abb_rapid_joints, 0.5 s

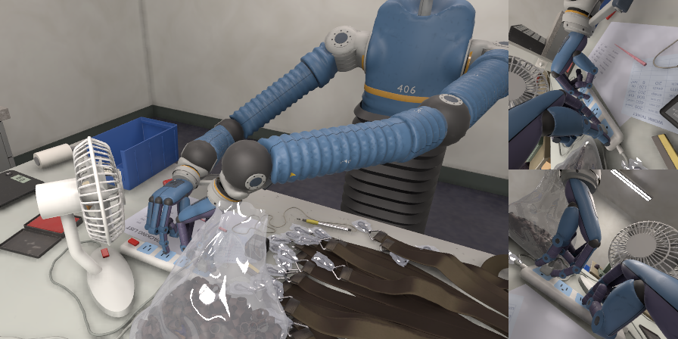R joints 52 38 -34 89 -155 41 -144, 979 -314 784, 54 18 -82, 83 1 55, 0, tips 22 47 90, 15 42 143, 6 35 80, -9 31 71. L joints 93 -9 -80 30 96 -62 -58, 985 -214 791, 20 11 -97, -6 99 10, 8, tips 16 -25 145, 15 -59 142, 6 -37 75, -8 -33 61. Torso joints 234. Camera 1455 145 1300, -78 -42 -46, -48 88 2
T_ROB_R: MoveAbsJ [52.1,37.9,-34.4,89.1,-154.9,40.8,-143.8], vmax, fine, tool0;
T_ROB_R: g_MoveTo 0.0;
T_ROB_R: Set_thumb [21.7,47.1,90.1];
T_ROB_R: Set_index [15.2,42.4,142.6];
T_ROB_R: Set_middle [6.3,34.5,80.3];
T_ROB_R: Set_ring [-8.9,31.0,71.1];
T_ROB_L: MoveAbsJ [92.7,-8.9,-80.0,29.8,95.8,-62.1,-57.5], vmax, fine, tool0;
T_ROB_L: g_MoveTo 7.5;
T_ROB_L: Set_thumb [15.8,-25.5,145.1];
T_ROB_L: Set_index [15.5,-59.1,142.0];
T_ROB_L: Set_middle [6.1,-36.9,75.4];
T_ROB_L: Set_ring [-8.5,-33.3,61.2];
Set_torso [233.9];

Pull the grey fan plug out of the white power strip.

T_ROB_R: MoveAbsJ [51.9,37.7,-34.9,88.3,-154.7,40.8,-144.0], vmax, fine, tool0;
T_ROB_R: Set_thumb [21.7,47.0,90.0];
T_ROB_R: Set_index [15.4,37.8,141.3];
T_ROB_R: Set_middle [6.1,34.4,80.9];
T_ROB_R: Set_ring [-8.9,31.0,71.0];
T_ROB_L: MoveAbsJ [94.0,-8.8,-79.3,30.2,95.5,-63.3,-56.7], vmax, fine, tool0;
T_ROB_L: g_MoveTo 0.0;
T_ROB_L: Set_thumb [18.7,-65.7,138.7];
T_ROB_L: Set_index [20.2,-21.3,121.6];
T_ROB_L: Set_middle [6.3,-36.9,71.1];
T_ROB_L: Set_ring [-8.8,-36.2,58.0];
